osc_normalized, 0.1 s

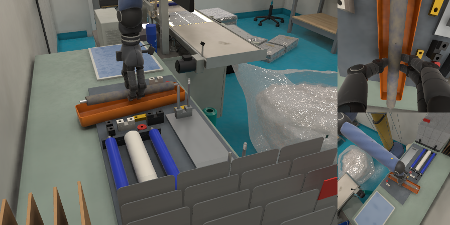R 694 -821 936, 6 0 -100, 5 100 0, 25, tips 0 -23 175, 15 24 178, -15 24 178. Base. Camera 1008 56 1442, -39 -74 -54, -88 47 -2

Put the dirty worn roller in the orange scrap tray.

[-0.006, -0.006, -0.024, 0.000, -0.022, -0.012, 0.86, 0.000, 0.000, 0.000, 0.000, 0.000, 0.000, 0.000, 0.000, 0.000, 0.000, 0.000, 0.000]
